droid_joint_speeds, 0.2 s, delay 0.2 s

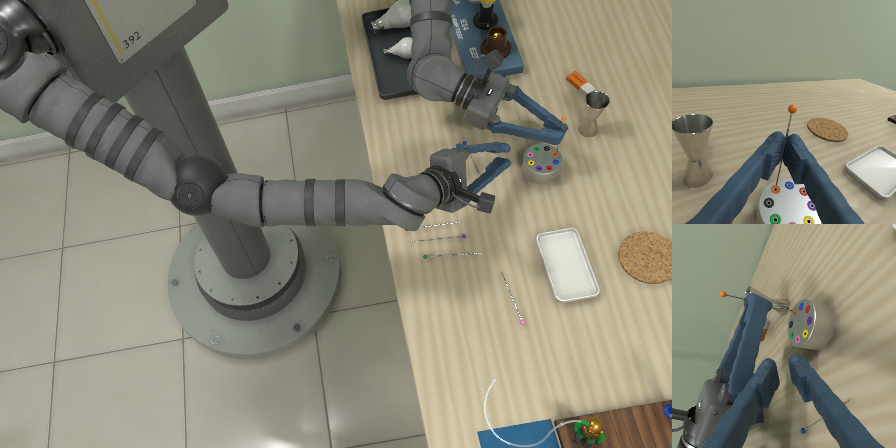R joints 55 -10 -53 41 -97 52 -21, 638 273 81, 13 91 -39, 41 -41 -82, 12. L joints 58 54 -92 99 -6 -72 -48, 696 364 96, 96 22 -18, 22 -98 0, 0. Camera 1006 -392 1129, -41 31 -86, 74 66 -12

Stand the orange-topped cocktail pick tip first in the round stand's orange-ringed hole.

[0.00, 0.00, 0.00, 0.00, 0.00, 0.00, 0.00, 0.90, -0.02, -0.02, 0.00, -0.03, -0.03, 0.00, 0.02, 1.00]
